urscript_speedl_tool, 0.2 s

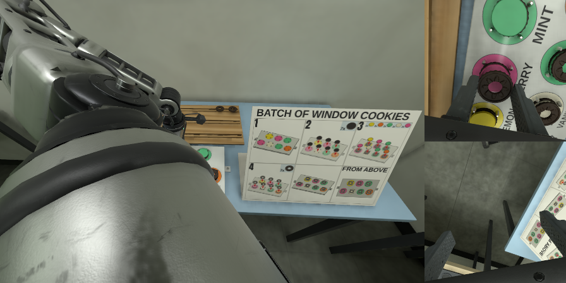R 305 99 -61, 0 100 0, -54 0 84, 110. L -118 449 343, 0 100 0, -4 0 -100, 42. Base. Head 57 50. Camera 500, 0 77 64, 100 0 0

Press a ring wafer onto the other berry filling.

speedl(in_tool([0.000, 0.000, 0.000, 0.00, 0.00, 0.00]), a=5) # right
rq_move(0) # right
speedl(in_tool([0.000, -0.003, 0.021, 0.00, 0.00, 0.00]), a=5) # left
rq_move(167) # left
set_base([0.000, 0.000, 0.00])
set_head([0.00, 0.00])
